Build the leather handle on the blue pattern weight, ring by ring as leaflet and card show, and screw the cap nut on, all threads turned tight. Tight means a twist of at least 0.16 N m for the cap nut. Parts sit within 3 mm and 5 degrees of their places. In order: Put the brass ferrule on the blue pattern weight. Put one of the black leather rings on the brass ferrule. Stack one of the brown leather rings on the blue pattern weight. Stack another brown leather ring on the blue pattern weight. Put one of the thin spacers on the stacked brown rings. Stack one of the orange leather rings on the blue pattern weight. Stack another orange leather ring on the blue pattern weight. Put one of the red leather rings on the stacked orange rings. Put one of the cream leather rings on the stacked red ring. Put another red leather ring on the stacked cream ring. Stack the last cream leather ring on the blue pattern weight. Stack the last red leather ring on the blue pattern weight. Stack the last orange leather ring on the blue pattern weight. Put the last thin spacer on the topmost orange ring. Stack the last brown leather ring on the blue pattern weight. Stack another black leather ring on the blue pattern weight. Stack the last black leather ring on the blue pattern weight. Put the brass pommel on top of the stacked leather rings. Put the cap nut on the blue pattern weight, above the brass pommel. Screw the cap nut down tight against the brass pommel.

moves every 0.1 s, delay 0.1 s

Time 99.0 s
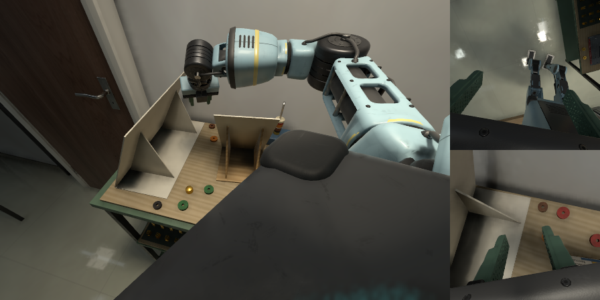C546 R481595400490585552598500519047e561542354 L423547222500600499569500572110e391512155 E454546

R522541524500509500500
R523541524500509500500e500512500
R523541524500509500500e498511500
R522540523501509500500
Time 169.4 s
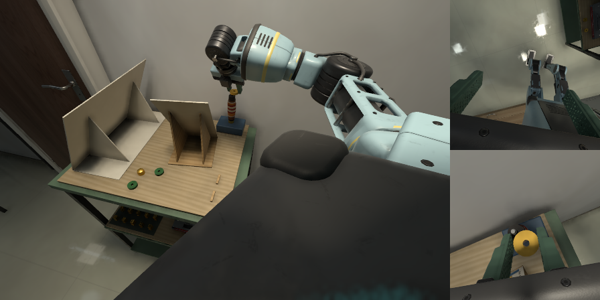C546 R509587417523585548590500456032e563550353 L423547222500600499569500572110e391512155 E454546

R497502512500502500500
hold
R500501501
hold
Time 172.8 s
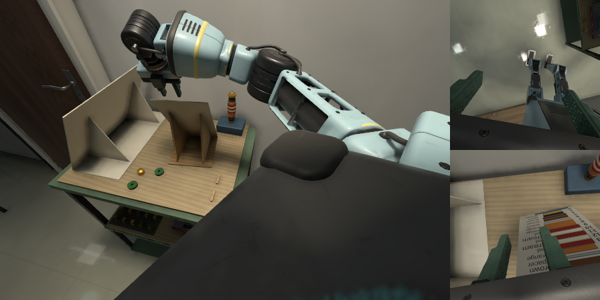C546 R451580390502591541600500495040e523545350 L423547222500600499569500572110e391512155 E454546

R454503474497490500500
R457509473497490500500
R464518472498489500500
R471527471499489500500
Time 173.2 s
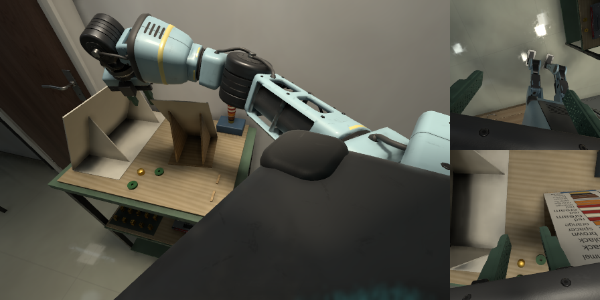C546 R432584378497593537599499510040e509546344 L423547222500600499569500572110e391512155 E454546

R479536471499489500500
R485541472499489501500
R490545475499489501500
R493547478499489500500
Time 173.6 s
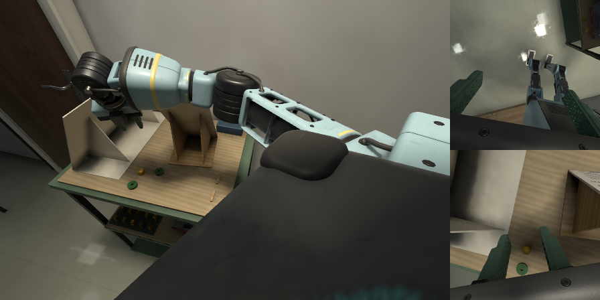C546 R425601365490593534596500527040e507556342 L423547222500600499569500572110e391512155 E454546

R496549480499489500500
R497549482500490500500
R499545484500491500500
R499537486499492500500
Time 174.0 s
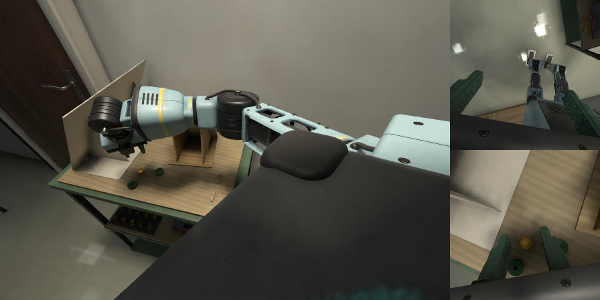C546 R424622357486594532591500541040e508566341 L423547222500600499569500572110e391512155 E454546

R499527491499494500500
R499518494500496500500
R500508497
hold
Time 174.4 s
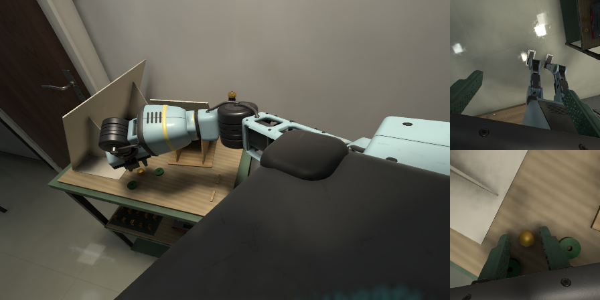C546 R424631354484594531588500547040e509571340 L423547222500600499569500572110e391512155 E454546

hold
R500500500
hold
R500502500500501500500
R500505499500503500500
R500509499500505500500
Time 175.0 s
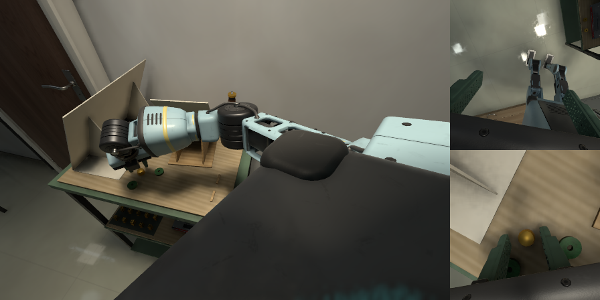C546 R424632354485594531589500545040e508571339 L423547222500600499569500572110e391512155 E454546

R501512500500506500500
R501511500500504500500
R500508500
R500504500
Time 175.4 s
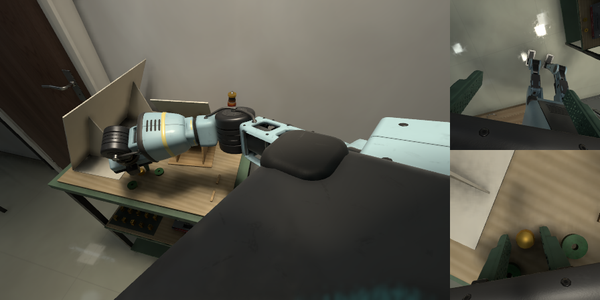C546 R424636354486594532592500540040e507573338 L423547222500600499569500572110e391512155 E454546

hold
hold
R500500500500500500477
hold
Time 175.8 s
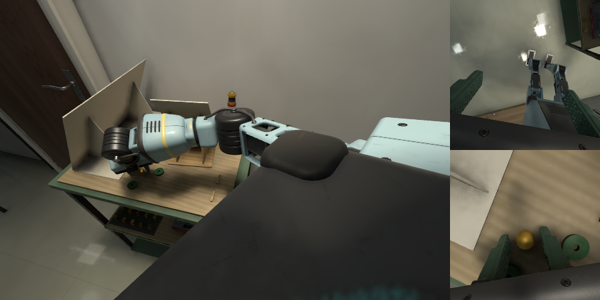C546 R424636354486594532592500540030e507573338 L423547222500600499569500572110e391512155 E454546

hold
hold
R500499500
R500497500
R502492500500500500490
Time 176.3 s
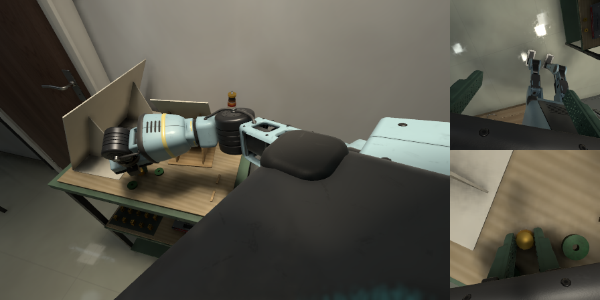C546 R424636354486594532592500540025e507573338 L423547222500600499569500572110e391512155 E454546

R511482499500499500500
R521474498501497501500
R531469497502495501500e534485522
R540468496502495501500e541483522
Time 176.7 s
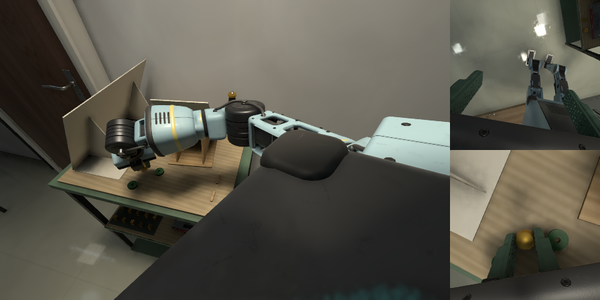C546 R432626353484593533590500544025e517569345 L423547221500600499569500572110e391512155 E454546

R544468496502494501500
R546469496503494501500
R547471497503494501500
R547472500502493501500
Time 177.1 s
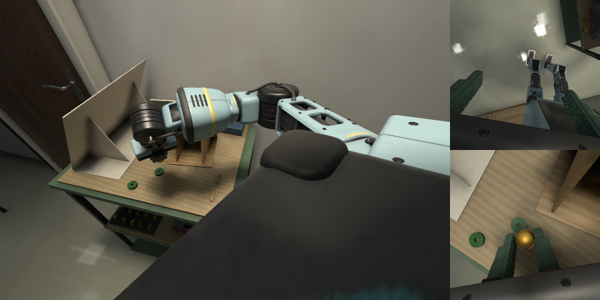C546 R452612351478591535586500552025e538563352 L423547222500600499569500572110e391512155 E454546

R548473503502493501500
R549475506502493501500
R548477510501492500500
R548479515501491500500
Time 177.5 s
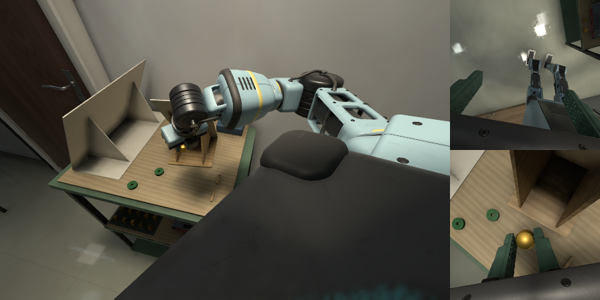C546 R473601354473590535579500561025e562556353 L423547222500600499569500572110e391512155 E454546

R547481521500491500500
R545484527499491499500
R540486534499491498500
R536487539499491498500
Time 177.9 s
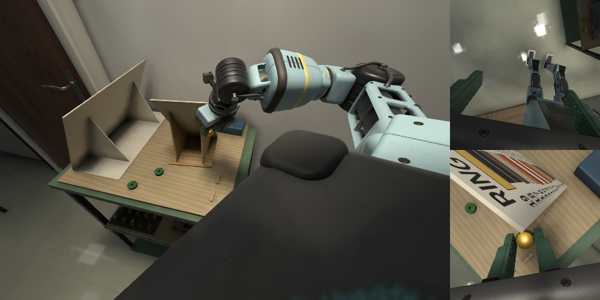C546 R492594366469590530570500572025e585551346 L423547222500600499569500572110e390512155 E454546

R531488543498491498500
R527490546498492498500
R522490549499493498500
R518491550499493497500
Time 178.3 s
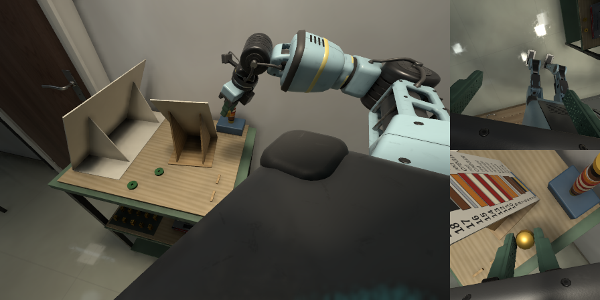C546 R504589386468592523561500580025e592548343 L423547222500600499569500572110e390512155 E454546

R515492552499493497500e486497508
R513494551499494497500
R512496546499495498500
R509499538500496498500
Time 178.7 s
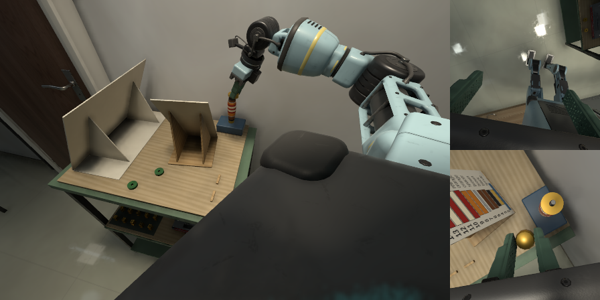C546 R511586409470594517552501585025e584548347 L423546221500600499569500572110e391512155 E454546

R506501526
R504501515500499499500
R502501507500499499500
hold
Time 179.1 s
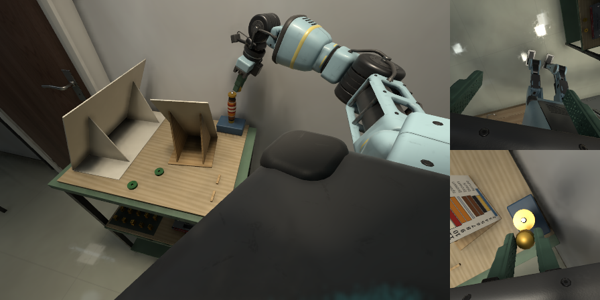C546 R512586415470594517550500586025e578548349 L423546221500600499569500572110e391512155 E454546

hold
hold
R493502504
R487504507
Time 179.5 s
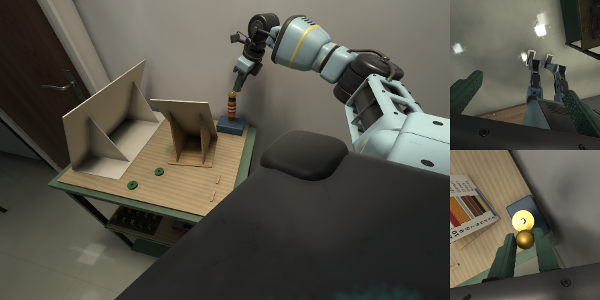C546 R511587416471594517550500586025e577548350 L423546221500600499569500572110e390512155 E454546

R486505507
R490505505
R496505502
R500505501
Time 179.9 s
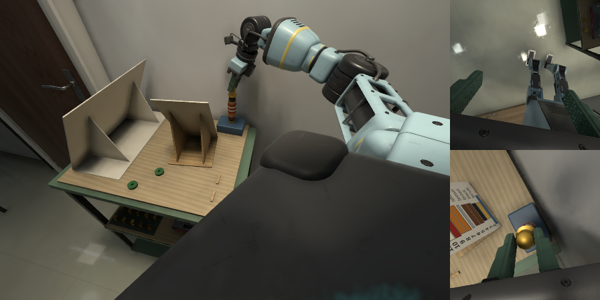C546 R507589418471594517550500586025e572549351 L423546221500600499569500572110e391512155 E454546

R500504500
R499503500500503500500
R500502501500519500500
R501502501500536500500
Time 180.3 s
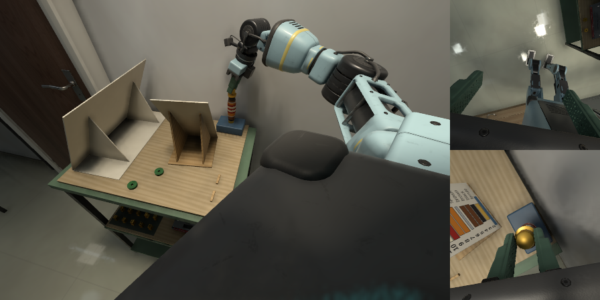C546 R507590419473594520560500580025e573549351 L423546222500600499569500572110e391512155 E454546

R501502501500544500500
R501502501500546500500
R501502501500547501500
R501502500500551501500
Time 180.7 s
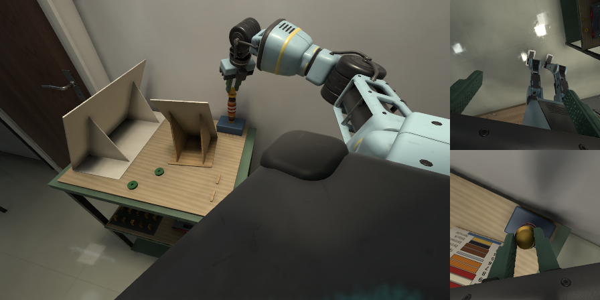C546 R507590419495594534599500515025e570549352 L423547221500600499569500572110e391512155 E454546

R501502500500555500500
R502502500499557501500
R502502499500558501500
R502502499500559501500
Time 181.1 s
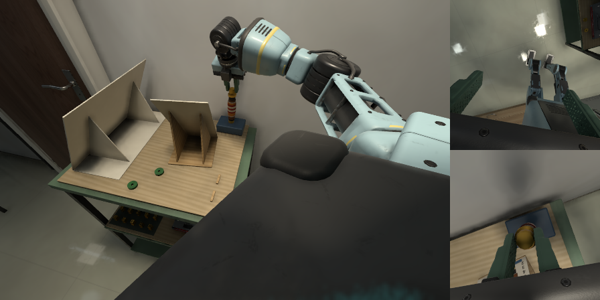C546 R508590419519594528583500444025e556549354 L423547221500600499569500572110e391512155 E454546

R501502499500558501500
R501502499500540500500
R501502499500516500500
hold
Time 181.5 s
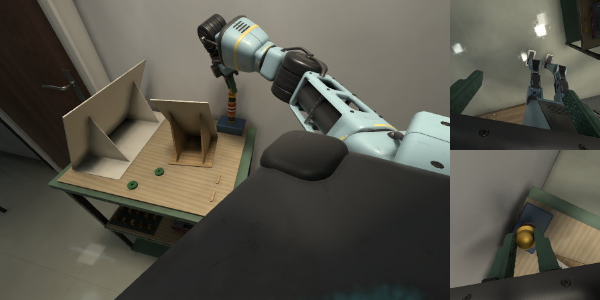C546 R508590418532594513539500408025e542548354 L423547221500600499569500572110e391512155 E454546

R501502499500501500500
hold
R500502499500500500511
hold
R501502500
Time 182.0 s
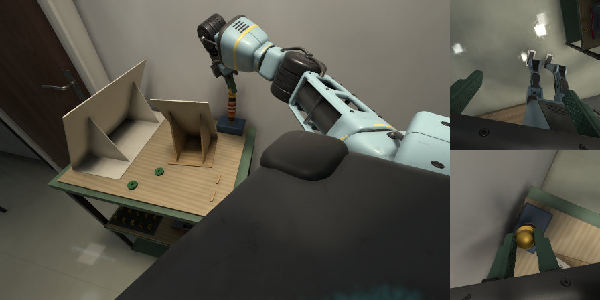C546 R508590418532594513539500408035e542548354 L423546221500600499569500572110e391512155 E454546

hold
R500500500500499500500
R499499501500481500500
R498498502500457500500
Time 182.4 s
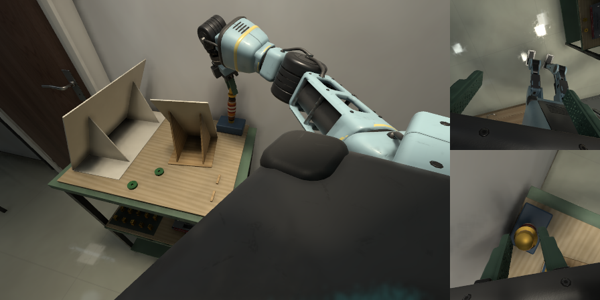C546 R508590418531594515542500409036e545549354 L423546221500600499569500572110e391512155 E454546

R499498502500444500500
R499499501500441500500
R499500500500442500500
R498500500500444500500e535498494
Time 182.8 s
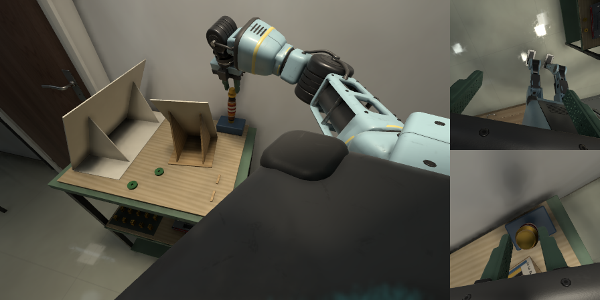C546 R508590419510594533595500470036e563550353 L423546221500600499569500572110e391512155 E454546

R498500500500447500500
R498500500500449500500
R499501500500451500500
R499500500500453500500
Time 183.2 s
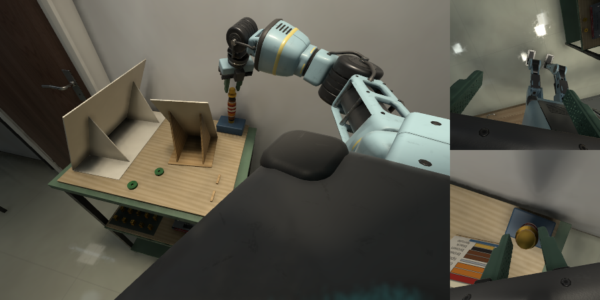C546 R507590419481594529583500555036e573550351 L423546221500600499569500572110e391512155 E454546

R499500499500455500481
R500500499500469500500
R500501500500487500500
R500501500500497500500
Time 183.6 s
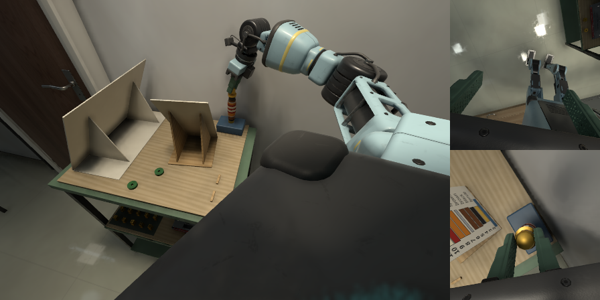C546 R507590418470594517551500586025e572550351 L423546221500600499569500572110e391512155 E454546

hold
R500501500500514500500
R501501501500532500490
R501501501500543500500
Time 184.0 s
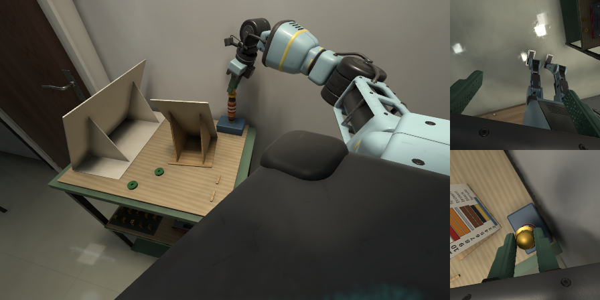C546 R507590418473594522563500578025e573550351 L423546221500600499569500572110e391512155 E454546

R501501501500547500500
R501501500499548500500
R501501500499551501500
R501501500500554501500
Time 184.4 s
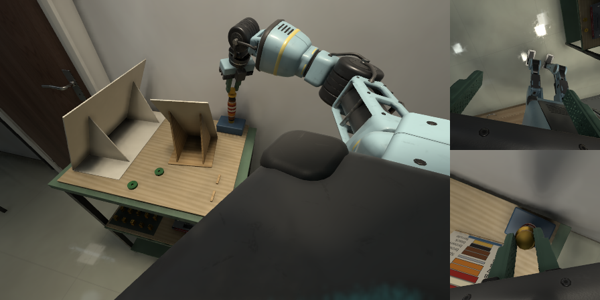C546 R507590419494594534598500518024e568550352 L423546221500600499569500572110e391512155 E454546

R501501500500556501500
R501501499500558501500
R501501499500559501500
R501501498500559501500
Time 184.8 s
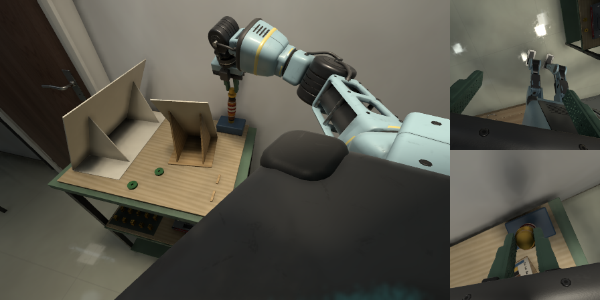C546 R508590419522594527578500438024e551550354 L423546221500600499569500572110e391512155 E454546

R500501498500544501500
R499501499500520500500
R499501499
hold
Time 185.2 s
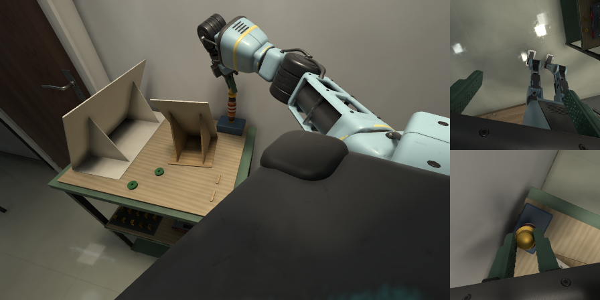C546 R508590418532594513538500407024e541549354 L423546221500600499569500572110e391512155 E454546

R499501499500500501511
hold
hold
hold
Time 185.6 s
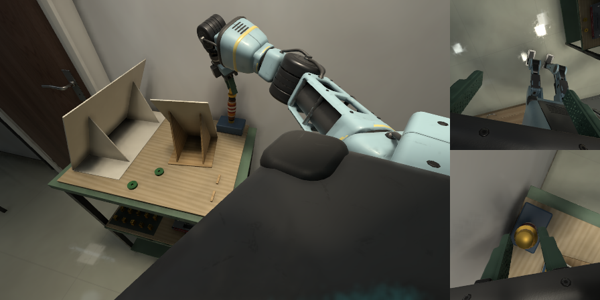C546 R508590418531594513538500407035e541549354 L423546221500600499569500572110e391512155 E454546

hold
R500500501500484500500
R500500502500460500500
R500500502500446499500e545500499
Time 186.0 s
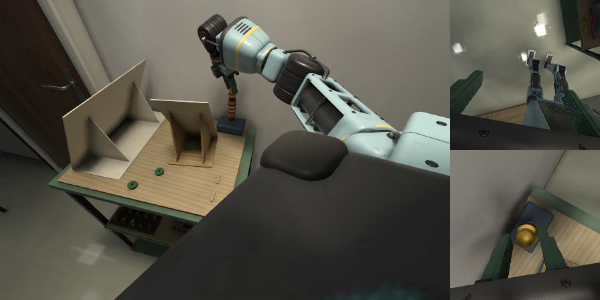C546 R508590419527594521562500422035e549550354 L423546221500600499569500572110e391512155 E454546

R500499501500442500500
R498499500500442500500
R498500500500443500500
R498500501500446500500
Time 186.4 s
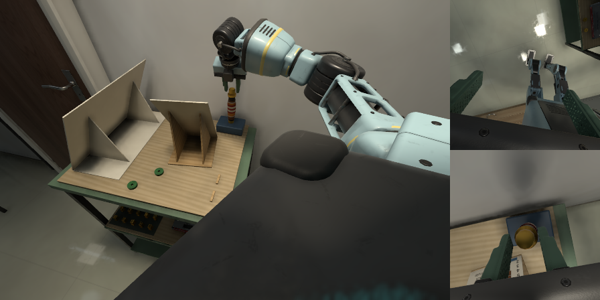C546 R507590419501594534600500498035e566550353 L423547222500600499569500572110e391512155 E454546

R499500501500449500500
R499500500500451500500
R499500499500453500500
R499500499500454500500
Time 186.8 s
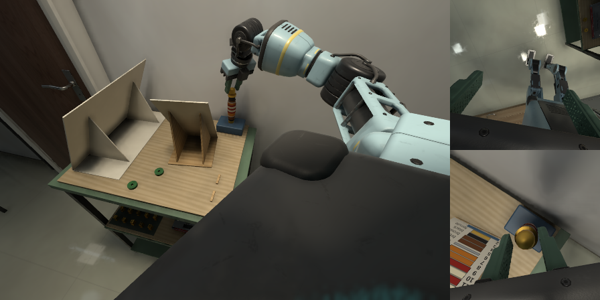C546 R507590419478594526575500566035e573551351 L423547222500600499569500572110e391512155 E454546

R499500499500465500482
R499500500500483500500
R500500500
hold
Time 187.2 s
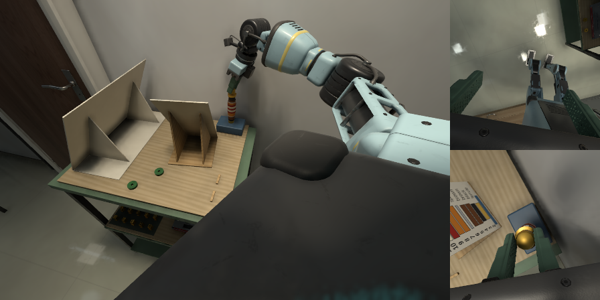C546 R507590418470594517550500587024e572551351 L423547222500600499569500572110e391512155 E454546

R500500500500511500500
R500500501500529500492
R501500501500541500500
R501500501500546500500
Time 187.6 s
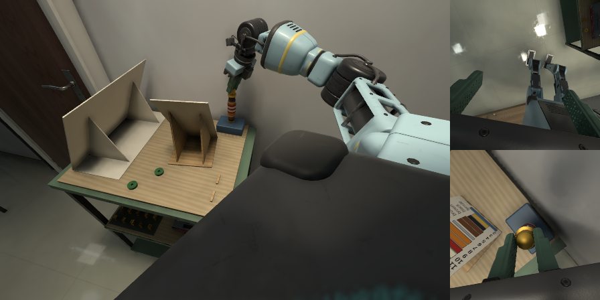C546 R507590419479594527578500563024e573551351 L423547222500600499569500572110e391512155 E454546

R501500500500548500500
R501500500500550501500
R501500500500553501500
R501501500500556501500
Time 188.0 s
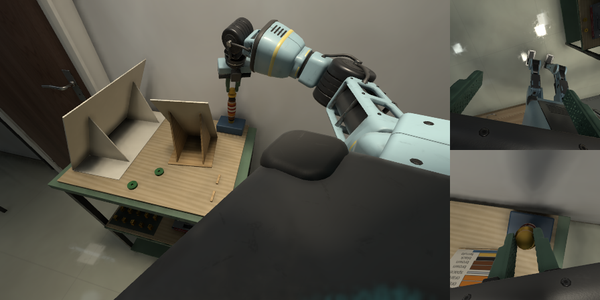C546 R507590419503594534600499492024e565551353 L423547222500600499569500572110e391512155 E454546

R501501499500558501500
R501501499500558501500
R501501499500558501500
R500501498500548501500
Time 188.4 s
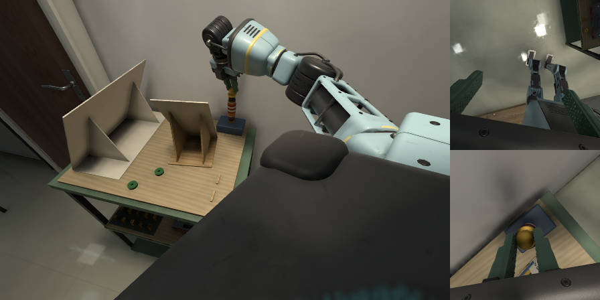C546 R508590419529594520557500418024e546551354 L423547222500600499569500572110e391512155 E454546

R500501499500525501500
hold
hold
hold
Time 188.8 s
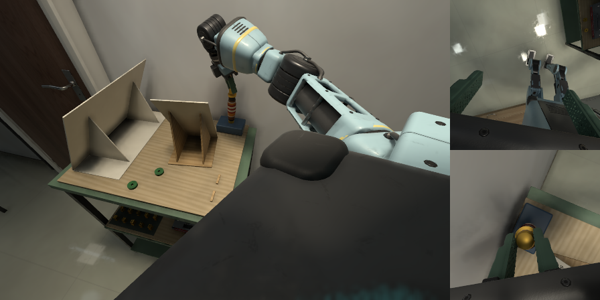C546 R508590419532594513538500407024e541550354 L423547222500600499569500572110e391512155 E454546

R499501499500500500512
hold
hold
hold
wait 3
